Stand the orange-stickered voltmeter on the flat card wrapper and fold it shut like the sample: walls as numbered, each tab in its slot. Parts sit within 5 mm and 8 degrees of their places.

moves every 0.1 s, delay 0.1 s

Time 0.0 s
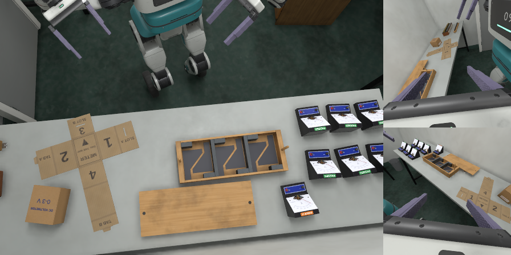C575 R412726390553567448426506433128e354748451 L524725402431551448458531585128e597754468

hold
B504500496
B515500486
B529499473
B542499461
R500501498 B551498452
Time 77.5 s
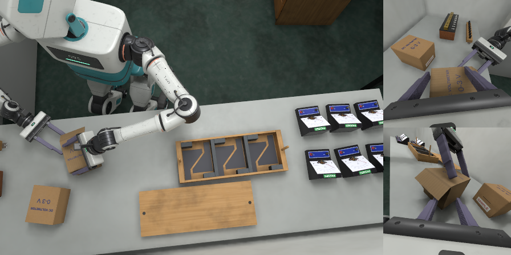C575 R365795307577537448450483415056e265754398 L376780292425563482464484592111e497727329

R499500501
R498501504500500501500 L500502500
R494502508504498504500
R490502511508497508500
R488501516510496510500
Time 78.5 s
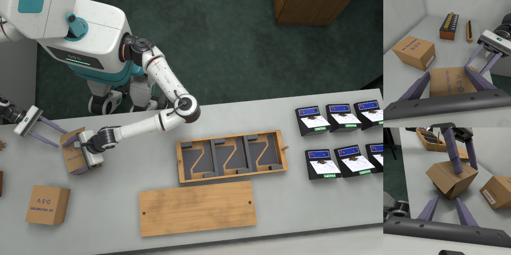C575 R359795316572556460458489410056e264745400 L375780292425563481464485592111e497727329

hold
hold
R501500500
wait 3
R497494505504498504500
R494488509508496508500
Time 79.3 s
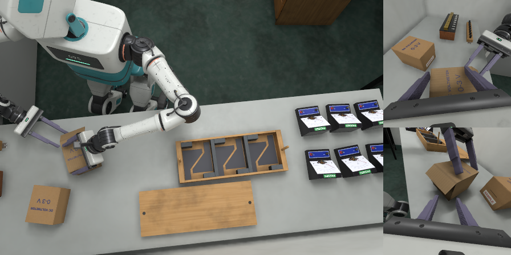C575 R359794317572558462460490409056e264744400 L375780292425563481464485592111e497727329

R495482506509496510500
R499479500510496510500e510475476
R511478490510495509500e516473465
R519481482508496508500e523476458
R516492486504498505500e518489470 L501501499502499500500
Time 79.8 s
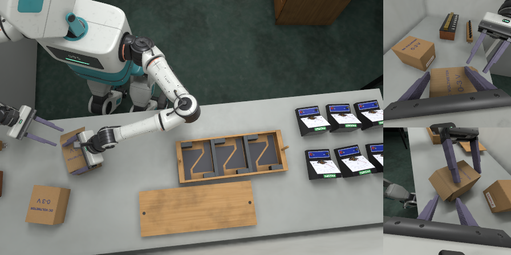C575 R362783314562576479468500405056e271731385 L375780292425563481464484592111e497727329

R509502492 L501499499505499501500
R503506495500500500500 L499498499504500501500
R501505495 L499498499502500501500
R494509497 L500499500
R488514498
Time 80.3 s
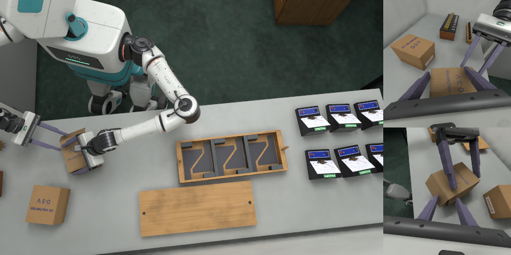C575 R364786311561577481469501405056e273732381 L376780292424563484464479591111e497728328

R491510497
R498503496
hold
R501499499
hold
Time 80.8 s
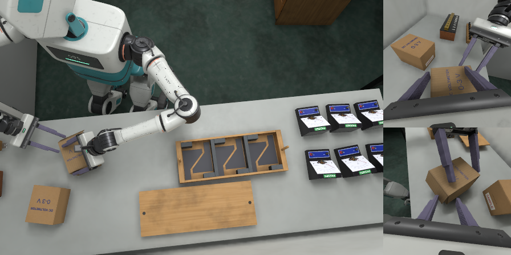C575 R362788310561577480469500405056e273733381 L376780292424563484464479591111e497728328

hold
hold
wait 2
L500500501
hold
hold
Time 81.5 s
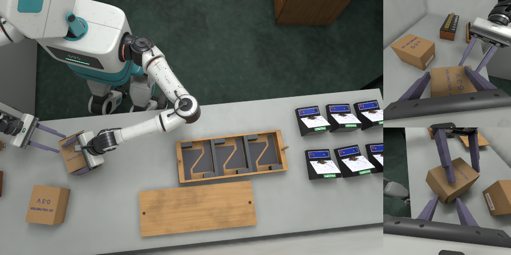C575 R362788310561577480469500405056e273733381 L376780292424563484464479591111e497728329

R501500498500498500500 L500500500500497500500
R502499496500495500500 L500500500501495500500
R502499496
R501499497 L499500501500499500500
R501499498
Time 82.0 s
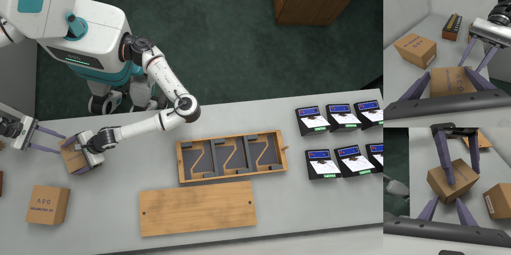C575 R362788309562577483473501404056e274734379 L376779292425563481459478589111e497727329

R501500497
R501502497 L500500501499500500500
R501503498 L500501501497500499500
R500503499 L500501501497500498500e498494500
R500502499 L499502501497501498500e498493500
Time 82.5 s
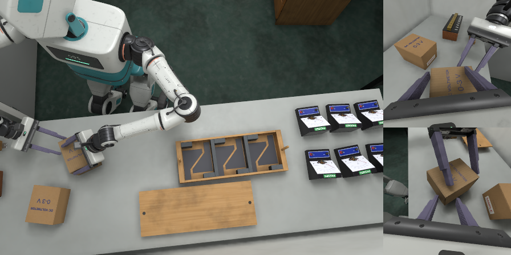C575 R363788308562577483473500404056e275734378 L376780292426563478458482589111e497725329

R501501498 L499502501497501499500
hold
R502501497 L500502501499500499500
R502502496 L500503501498500499500
R502502495 L500503501498500498500
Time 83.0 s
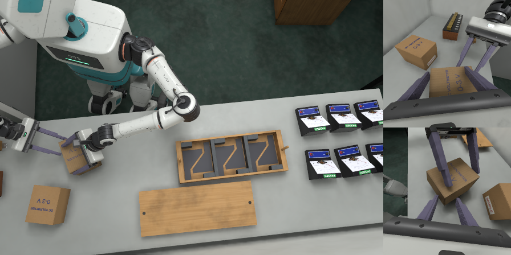C575 R363789307562577484474501403056e275735377 L375780292426563476458486590112e496724329

R503502494 L500503501498501498500
R502502494
R501502497 L500504501
R499502501 L500504501500500499500
R498502505 L500503500501500500500
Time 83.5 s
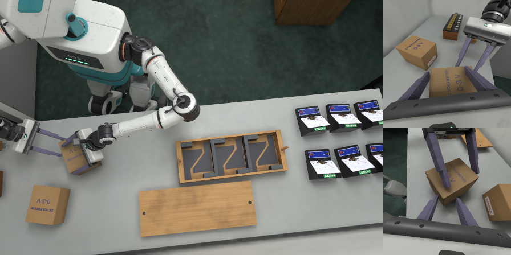C575 R363789306562577484474501403056e276735377 L375780292426563475458486590111e496724329

R496498509 L501502499504500501500
R495494510 L502499497506500501500
R495493510 L503495494505500502500
R497494509 L503492493503500502500
R498496505 L502495495
